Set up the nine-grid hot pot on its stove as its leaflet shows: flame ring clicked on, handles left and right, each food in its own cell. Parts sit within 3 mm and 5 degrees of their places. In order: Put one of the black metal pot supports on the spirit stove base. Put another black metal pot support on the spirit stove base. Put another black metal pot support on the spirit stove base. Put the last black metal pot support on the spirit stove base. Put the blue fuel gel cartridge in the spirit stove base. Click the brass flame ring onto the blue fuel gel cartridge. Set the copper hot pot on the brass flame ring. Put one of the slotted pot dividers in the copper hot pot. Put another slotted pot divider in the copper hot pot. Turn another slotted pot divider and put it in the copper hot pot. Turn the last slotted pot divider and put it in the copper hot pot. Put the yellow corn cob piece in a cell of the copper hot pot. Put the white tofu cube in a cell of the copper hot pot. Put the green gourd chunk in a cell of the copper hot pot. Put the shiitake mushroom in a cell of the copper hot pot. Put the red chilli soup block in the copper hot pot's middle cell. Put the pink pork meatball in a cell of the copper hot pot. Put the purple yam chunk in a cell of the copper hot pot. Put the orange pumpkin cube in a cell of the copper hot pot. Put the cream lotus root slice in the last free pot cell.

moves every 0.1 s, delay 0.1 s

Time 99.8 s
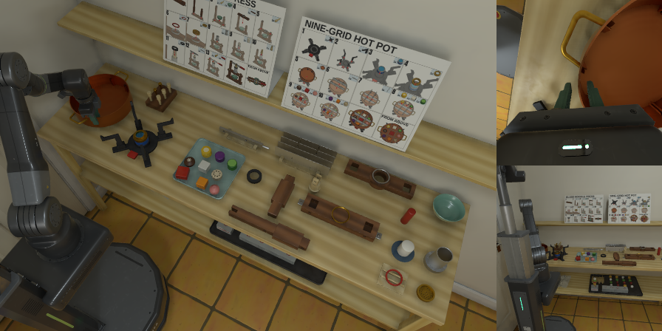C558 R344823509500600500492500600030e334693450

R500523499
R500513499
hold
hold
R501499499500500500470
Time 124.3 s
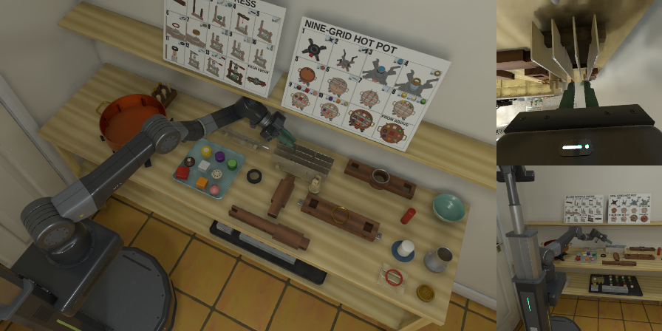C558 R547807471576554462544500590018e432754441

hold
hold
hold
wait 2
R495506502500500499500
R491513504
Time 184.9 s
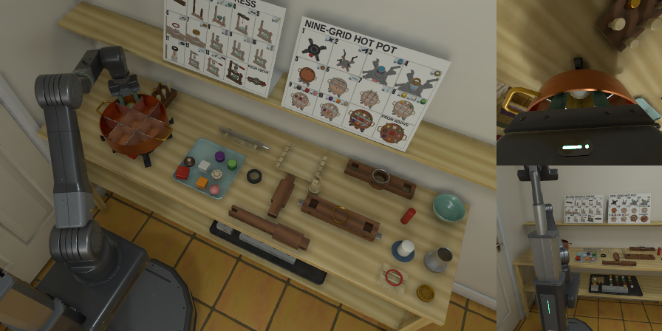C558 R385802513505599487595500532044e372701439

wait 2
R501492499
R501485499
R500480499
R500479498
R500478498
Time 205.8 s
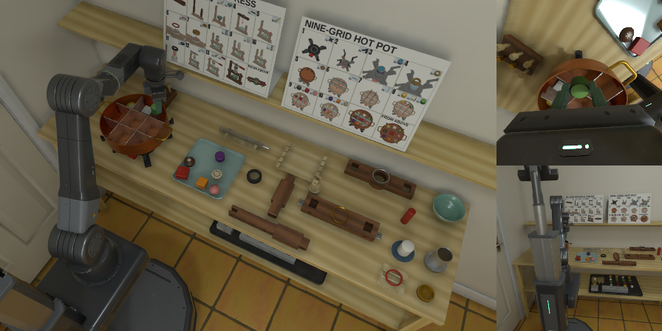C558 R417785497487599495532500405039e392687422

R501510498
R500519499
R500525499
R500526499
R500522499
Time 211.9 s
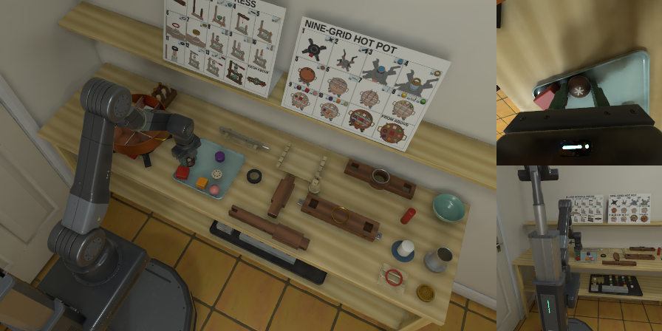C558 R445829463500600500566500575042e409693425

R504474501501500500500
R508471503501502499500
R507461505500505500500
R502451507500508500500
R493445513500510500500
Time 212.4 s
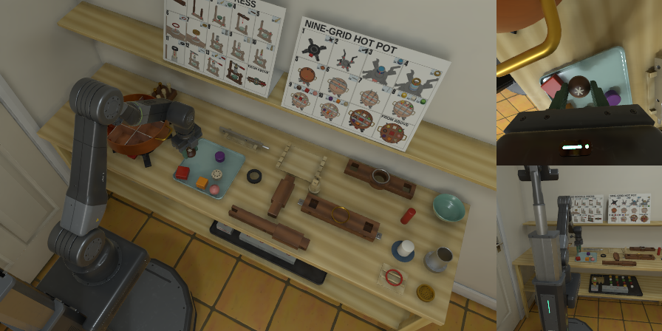C558 R447810466501600501571499571042e405685415

R484444518499511500500
R474450524499512501500
R466457527500512501500
R457468528500510500500
R450477527500509500500
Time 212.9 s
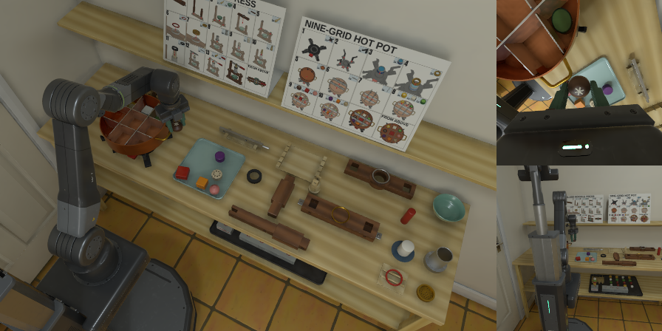C558 R432785479500600500584500554042e394678409

R445484526500508500500
R443489525500508501500
R441493522501507501500
R441496519501507501500
R440499517500507500500
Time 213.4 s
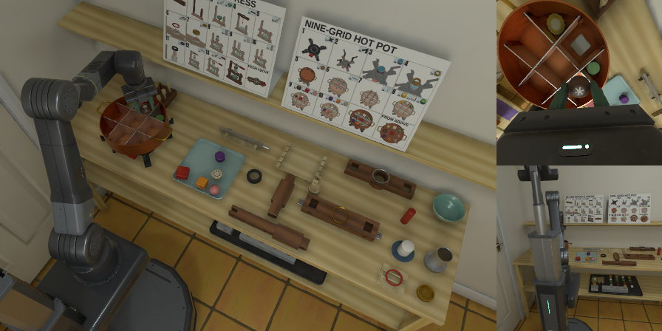C558 R401780492500600500591500542042e380678412

R441505514500506500500
R447511510500505501500
R458515507500505501500
R474518504
R487517501501501501500
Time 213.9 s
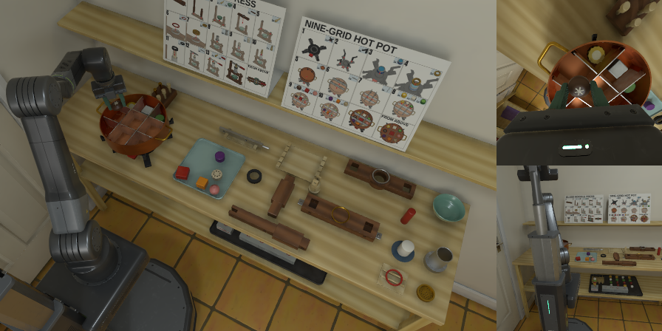C558 R376786497501600499594500533042e370682417

R496510499
R499502499
hold
hold
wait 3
R501499498500501500500
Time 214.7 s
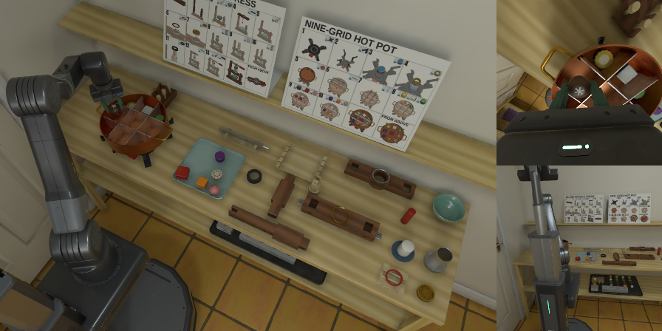C558 R375789498500600500595500533042e369683418

R502502498
R502511498
R501520498
R501525499
R501525499
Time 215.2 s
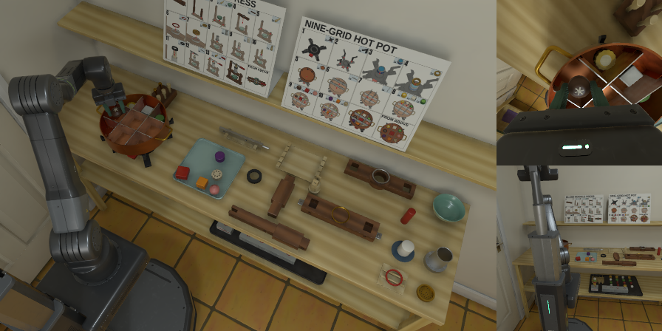C558 R375797497500600500595500532042e369685421

R501521499
R500517498
R500513498
R500510499500500499508
R500505499
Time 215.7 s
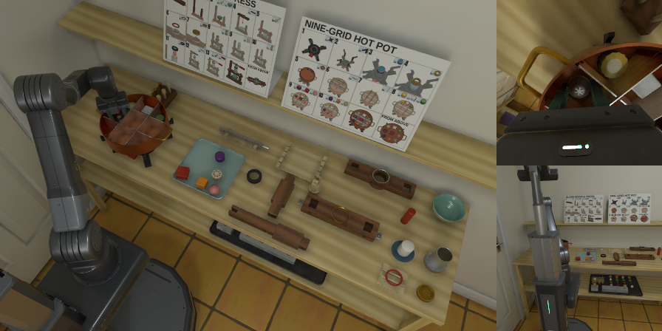C558 R375806497500600500595500532042e368689426

hold
hold
R501499499
hold
hold
hold
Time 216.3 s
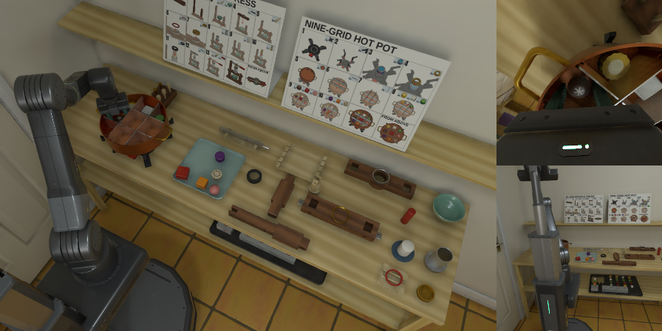C558 R375806497501600500595499532050e368689426

R500489499
R500478499
R500472499
R500472498
R501471498
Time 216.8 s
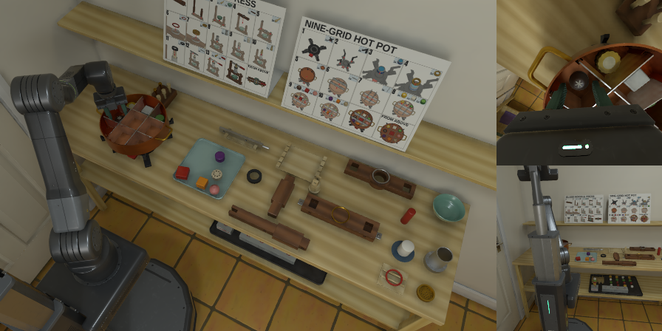C558 R375796497501600500595499532050e369685421

R502470498500500501511
R505466496500501501500
R511464491500503500500
R526470480500504500500
R540481469500505500500
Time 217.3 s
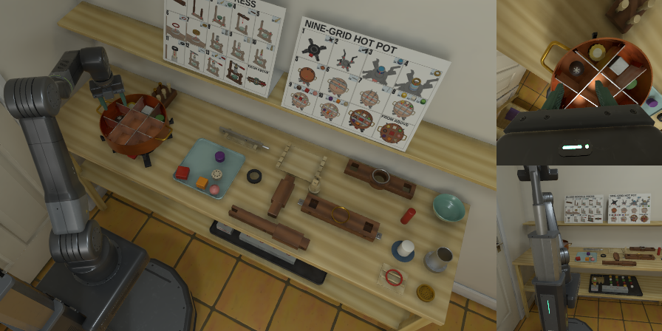C558 R381779493500600500596500529061e372678411

R550491461500507500500
R553497459500509500500
R554499458500511500500
R553501458500513499500
R553508459500514499500
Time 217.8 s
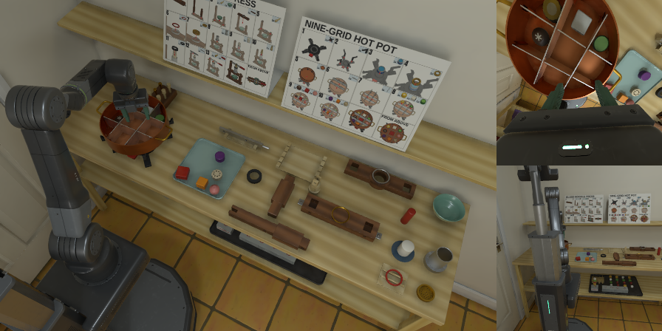C558 R409777472500600501599500511061e383671397

R551517460499513500500
R547529464499513500500
R541540469500512499500
R534550474500510499500
R528555478500508499500
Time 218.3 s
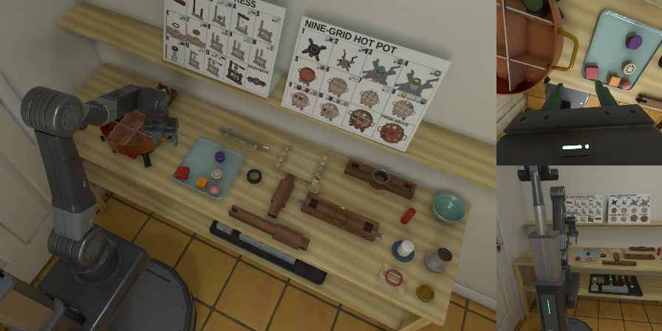C558 R432795454499600500599501488061e394673399

R520555484500505499500
R513551489500504499500
R507539494
R502527497
R500513499
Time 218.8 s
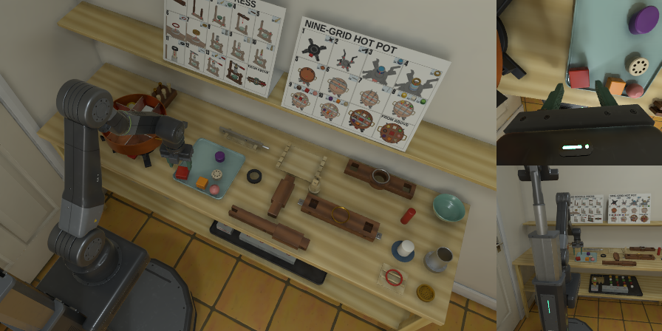C558 R439818449500600500598500482061e404682412

hold
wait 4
R499500500
hold
hold
hold
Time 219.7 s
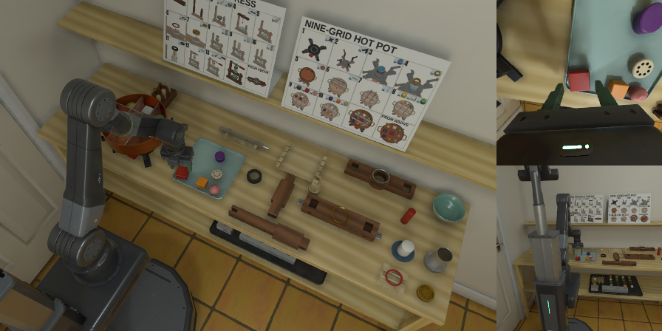C558 R439820450500600500598500482061e404683413

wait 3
R500507499
R500515498500500500495
R500517498
R500513499
R500507499
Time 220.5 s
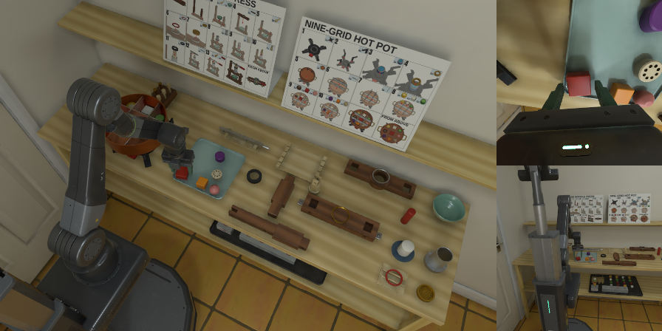C558 R439826449500600500598500482056e406687418

R499502499500500500495
hold
R500500499500500500495
hold
R500499499500500500495
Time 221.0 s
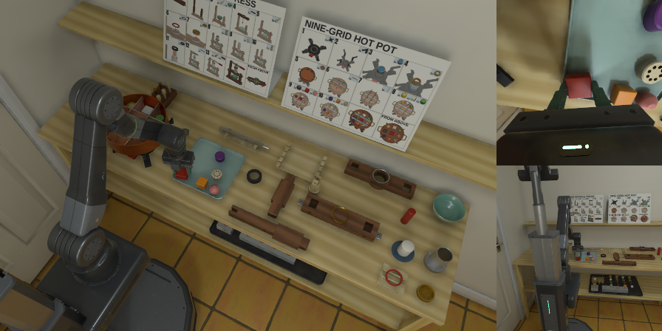C558 R439827449500600500598500482046e406687418

hold
R499499500500500500495
hold
R500498499
R500489499
R499478499
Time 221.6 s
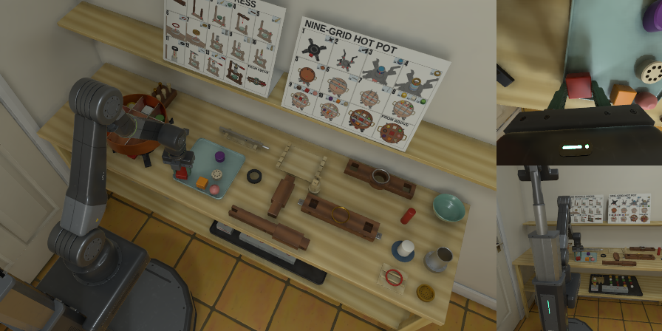C558 R439825449500600500598500482045e406686417

R498466501500501500500
R496458502500502500500
R493449505500502500500
R490442508500503500500
R486438511500504500500
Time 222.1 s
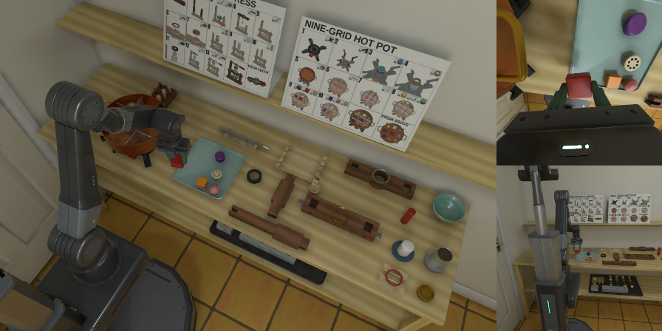C558 R436801452500600500598500479045e397675402

R484438513500505500500
R479441517500506500500
R474446521500506501500
R466456528500507501500
R460469534500507500500
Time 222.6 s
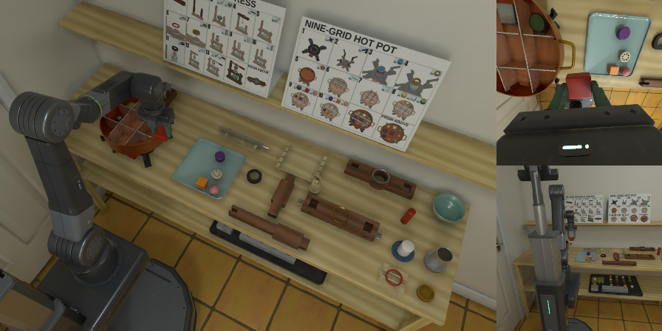C558 R424771462500600500595500468045e387669389

R454485539500507500500
R451497542500506501500
R451508542500505501500
R455517538501504501500
R466529528501503500500
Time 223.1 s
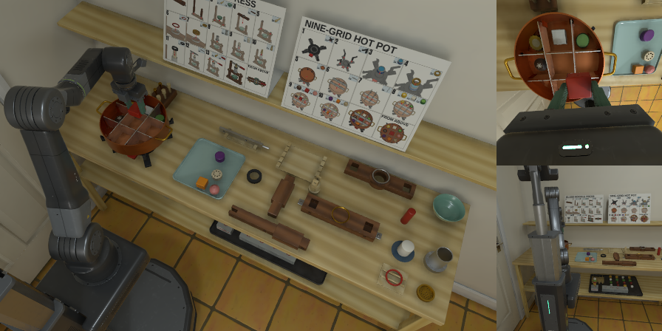C558 R398771484500600499591499458045e379673402

R479537517501502500500
R491535508
R497525502501501501500
R500513499
R500504498500500500500
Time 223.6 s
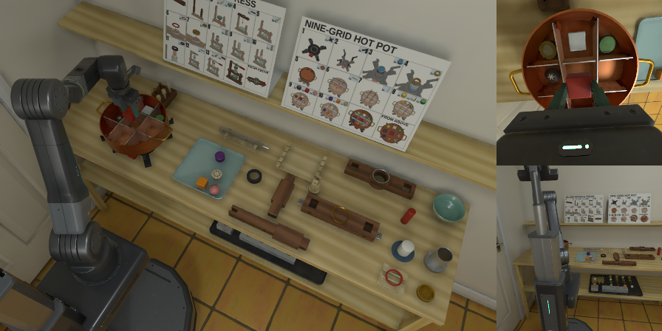C558 R392786489500600500590500456045e377678411

hold
hold
R501499499
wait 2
R501499498
hold
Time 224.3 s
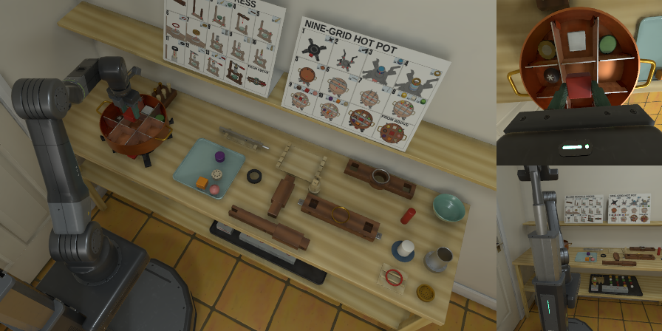C558 R393786489500600500590500456045e377678411

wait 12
R500499498
R500501498
R500510498
R500520498
R500525499
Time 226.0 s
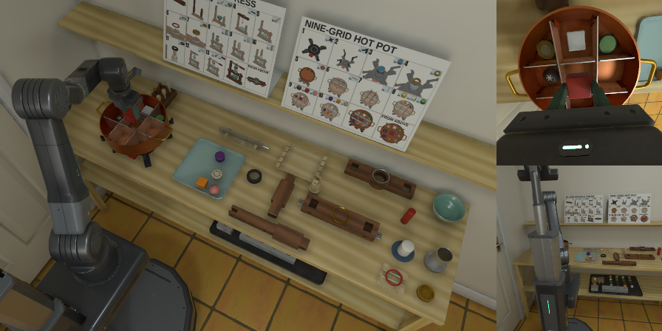C558 R393789488500600500590500456045e377679413

R500525499
R500522499
R500517499
R500512499
R501509499500500500510
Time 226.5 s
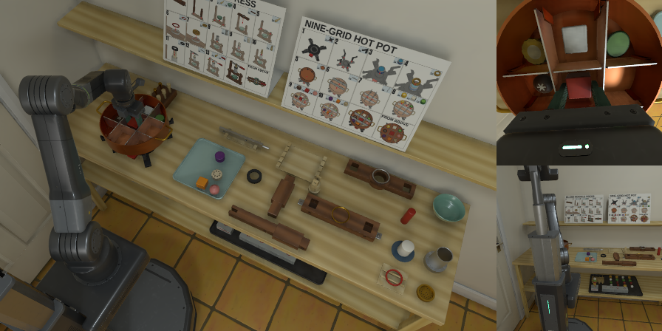C558 R393801489500600500590500456045e377683419

R501506498500500500503
hold
hold
hold
hold
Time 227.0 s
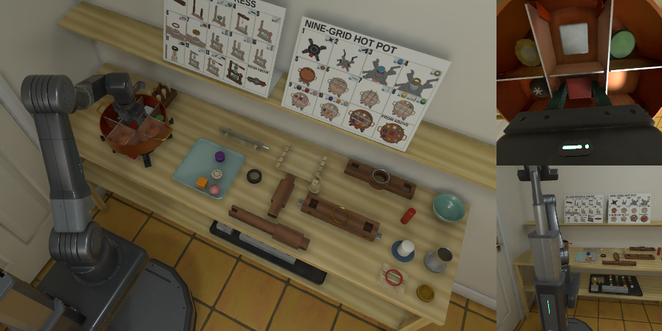C558 R393803488500600500590500456048e377684420

hold
R500499499
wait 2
R500487499
R500474499
R500466499
R502463498500500500497
R508459493
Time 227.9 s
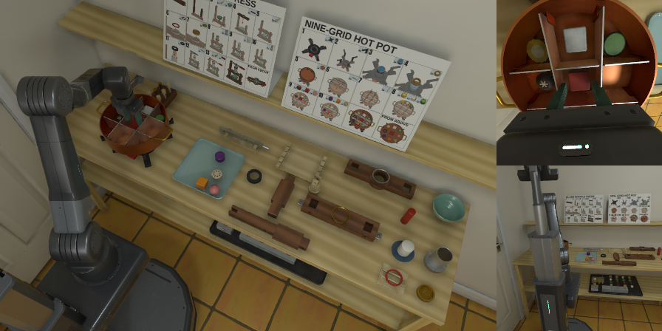C558 R393792488500600500590500456048e377679413

R516458487
R531469476
R545483466
R553493460
R553498459
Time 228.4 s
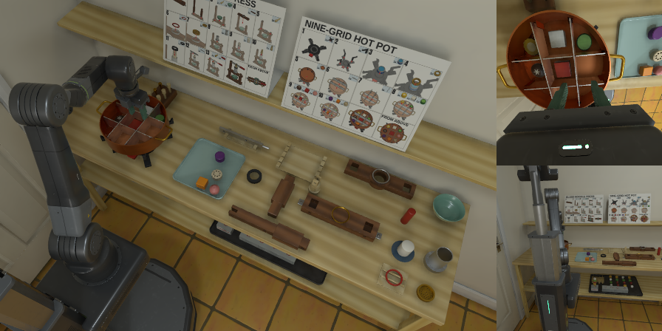C558 R408777477500600500590500456045e384672399

R553500459
R553501459
R553502459
R553505460
R552512461
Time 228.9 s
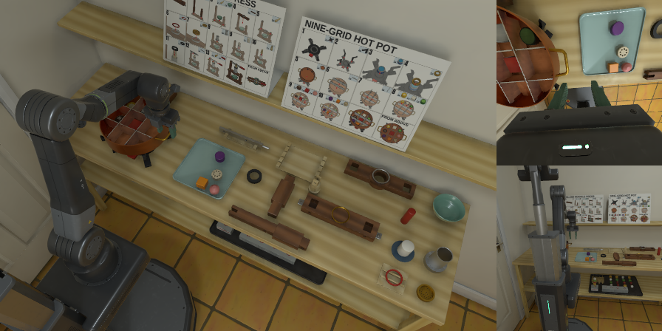C558 R437778456499600500590501456045e393670391

R550520462
R546531465
R541540468
R536548473
R530553477
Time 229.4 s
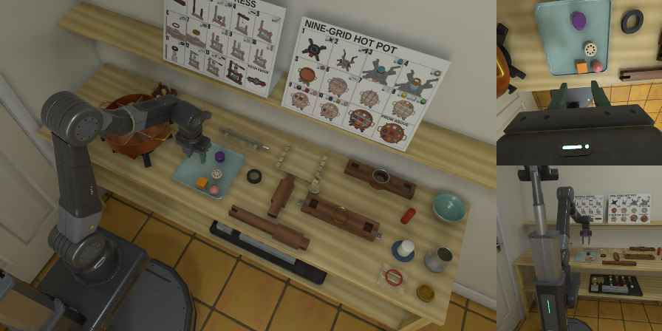C558 R462793437499600500590501456045e409675394

R522553483
R514549489
R507538494
R502526497
R500513498
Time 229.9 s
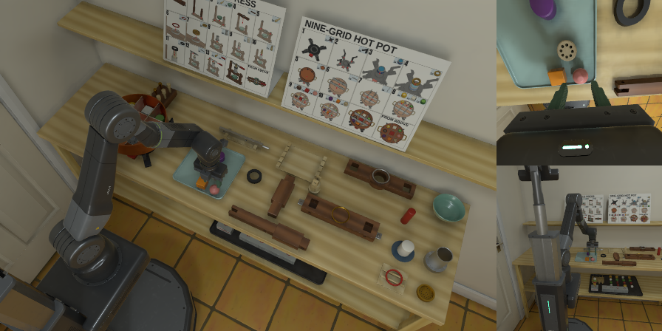C558 R471817431500600500590500456045e423685404

hold
hold
hold
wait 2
R498500501
hold
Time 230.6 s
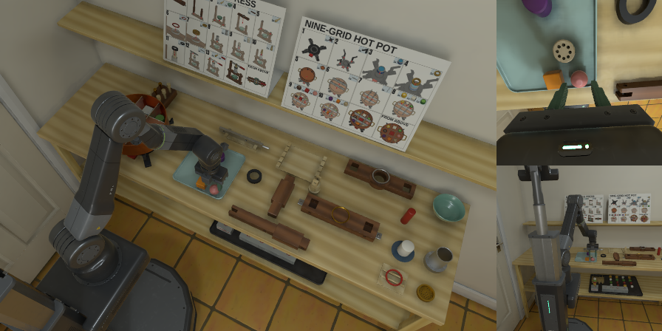C558 R471819431500600500590500456045e423686404

hold
hold
hold
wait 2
R500508499
R500516499500499500495
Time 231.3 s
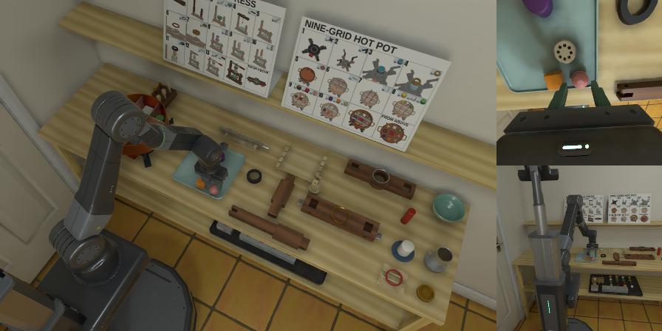C558 R471821431500600500590500456045e424687405

R500519500
R500516500
R500509499501500500495
R499503499
R499502499500500500495
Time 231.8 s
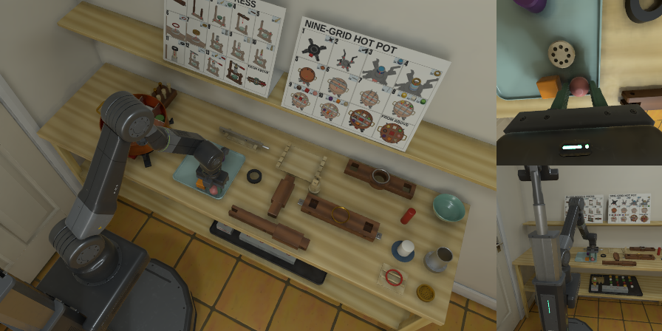C558 R471827431500600501590500457038e427690408

hold
R499502499500500500495
hold
R499502499500500500505
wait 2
R498491499
R497479500
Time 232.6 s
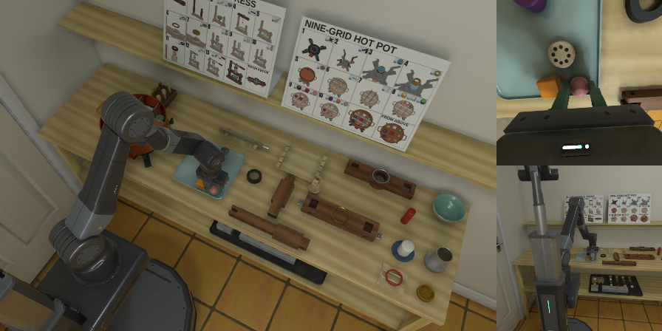C558 R471827431500600500590500457036e427690408

R493467504500498500500
R487461509500496500500
R476458519500493500500
R466458527500490500500
R458462533500485500500
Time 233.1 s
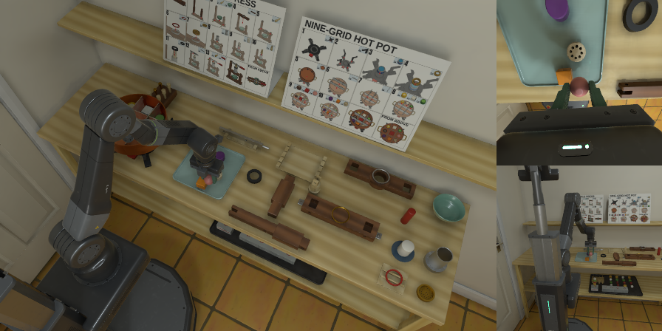C558 R464808437500600500593500464036e412679401

R455466535500482500500
R453469537500479500500
R453470537500477501500
R453471537500477501500
R453472538500478501500
